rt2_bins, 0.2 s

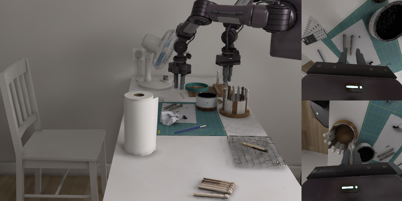R 363 22 174, 0 0 -100, 58 82 0, 12. L 585 109 116, 0 0 -100, -100 6 0, 26. Base. Camera -503 1811 687, 57 -76 -31, -80 -60 0

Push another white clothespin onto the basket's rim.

0 116 147 128 128 129 156 255 128 128 128 128 128 128 194 128 128 128
